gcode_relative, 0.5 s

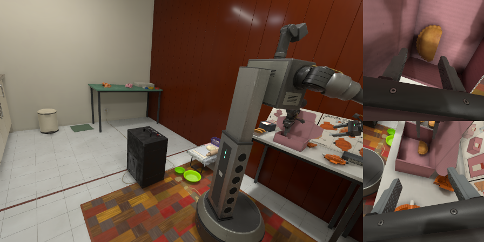R 555 -161 219, -24 80 -55, 69 54 48, 80. L 468 111 89, 23 11 -97, -87 -41 -26, 54. Base. Camera -814 -879 514, 29 90 -31, 96 -26 12

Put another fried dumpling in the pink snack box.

T2 G91 G1 X-60.8 Y84.2 Z21.8 A-2.4 B5.8 C-1.1 S59.2
